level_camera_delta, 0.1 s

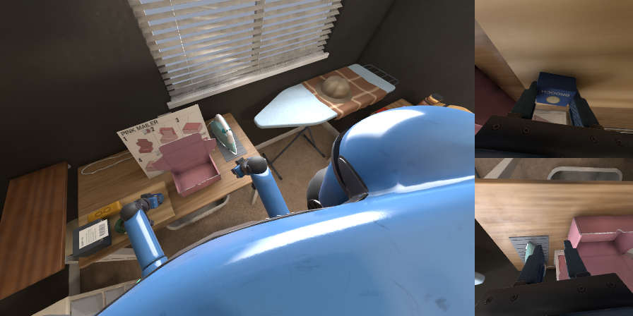R -1 707 361, -32 87 39, -77 0 -64, 36. L -434 832 247, -9 86 49, -98 0 -18, 54. Base. Camera 861, 0 86 52, 100 0 0

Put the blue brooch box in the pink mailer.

R499500500 L500487500500500500490 B500500500
